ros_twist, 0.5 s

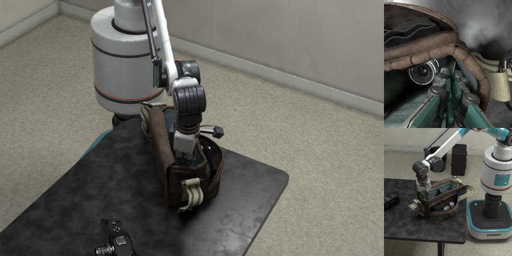R 486 -621 135, -5 12 -99, 13 -98 -13, 2. Camera 889 -1733 1204, -26 74 -62, 93 37 5

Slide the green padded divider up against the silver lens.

twist: {linear: {x: -0.006, y: 0.014, z: 0.009}, angular: {x: -0.04, y: -0.02, z: -0.14}}
gripper: {position: 0.000}
